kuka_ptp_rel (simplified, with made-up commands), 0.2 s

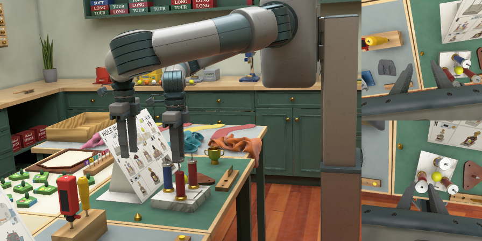R joints 71 -8 -98 98 -109 88 -73, 398 183 186, 0 0 -100, 0 -100 0, 36. L joints 83 56 -99 117 79 -78 63, 521 301 237, 0 0 -100, 1 -100 0, 52. Torso joints 874. Base. Camera -126 1547 642, 34 -91 -22, -94 -34 -6

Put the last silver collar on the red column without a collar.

R: PTP_REL {A1 -0.26, A2 0.05, A3 -0.27, A4 -0.16, A5 -0.29, A6 -0.24, A7 -0.10}
R: GRIP(26.6)
